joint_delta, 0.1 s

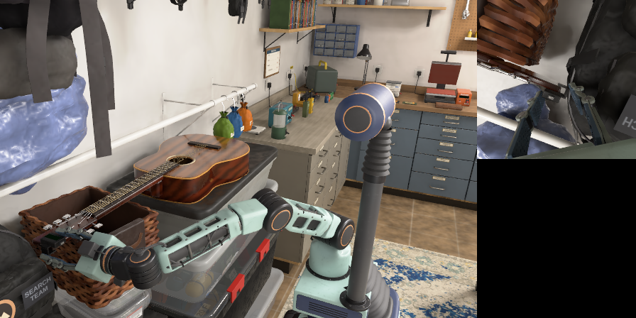R joints -69 56 -14 47 -76 62 62, 602 575 1056, 99 -7 -12, -2 80 -60, 57. Torso joints 178. Camera -148 1193 1622, 37 -86 -35, -91 -41 3

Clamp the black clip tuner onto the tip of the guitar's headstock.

R505499500501500495500489
